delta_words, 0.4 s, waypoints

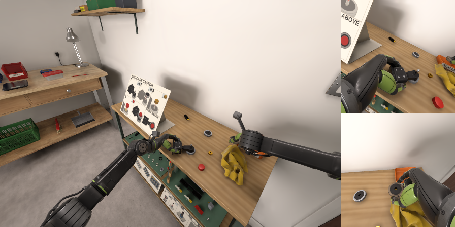R 325 482 476, -21 81 54, 93 0 36, 28, tips 15 18 124, 15 77 126, 6 45 63, -10 43 56, -22 41 51. L 37 544 485, 82 57 -6, -8 1 -100, 45, tips 16 -17 124, 25 -77 125, 9 -77 125, -10 -43 56, -22 -41 51. Base. Camera 575, 0 56 83, 100 0 0

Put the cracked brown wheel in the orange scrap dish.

R right 88 down 3 away 2 cw 16 close 15t501515498i501484497m500500500r500501500l500500500 L down 10 near 2 tipleft 1 close 15t502447475i496530491m497529488r500500500l500500500 B500500500
